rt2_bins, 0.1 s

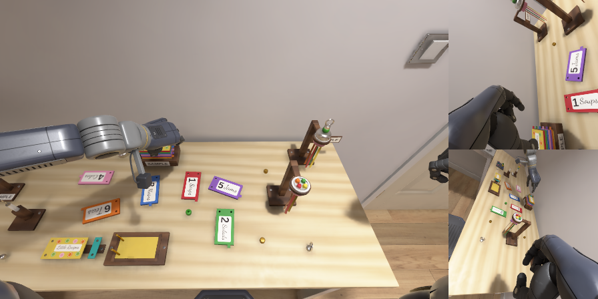R 328 -449 295, 0 1 -100, 42 91 0, 6, tips 18 32 106, 18 62 108, 7 43 74, -10 40 66, -21 39 60. L 510 167 199, 42 23 -88, -54 84 -4, 36, tips 15 -11 124, 15 -81 125, 6 -43 73, -10 -40 65, -21 -39 59. Base. Head 0 49. Camera 110 -1 657, 65 0 -76, 0 -100 0

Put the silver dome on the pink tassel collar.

0 128 128 128 128 128 128 239 128 128 128 128 128 128 128 128 128 128 128 128 128 128 128 137 147 122 124 137 141 154 128 128 128 128 128 128 128 128 128 128 128 128 128 128 128 128 128 128 128 128
